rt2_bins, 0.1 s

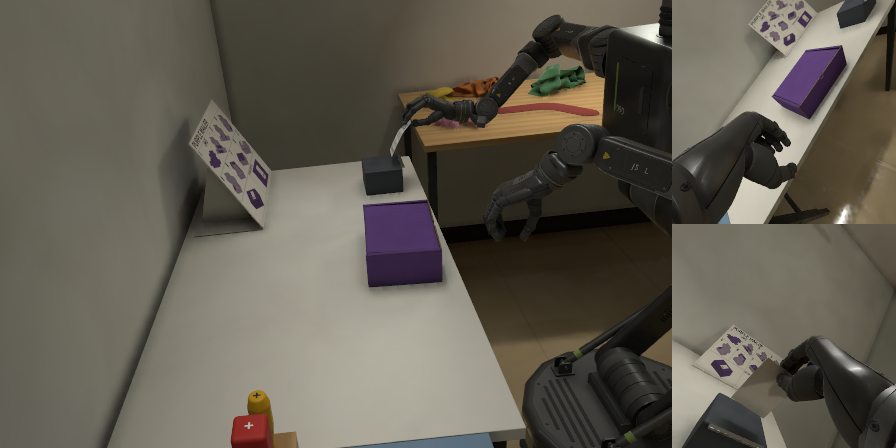R 495 -436 987, 87 0 -50, 50 0 87, 0, tips 16 48 121, 20 57 125, 4 56 124, -12 49 120, -27 55 110. L 398 236 973, 4 -2 -100, -87 50 -5, 26, tips 15 -26 124, 21 -68 126, 4 -67 125, -12 -68 122, -27 -70 109. Base. Camera 729 1254 1546, 0 -89 -45, -99 5 -10

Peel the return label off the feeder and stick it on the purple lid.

0 128 128 128 128 128 128 255 128 128 128 128 128 128 128 128 128 128 128 128 128 128 128 128 128 128 128 128 128 186 128 128 128 128 128 128 128 128 128 128 128 128 128 128 128 128 128 128
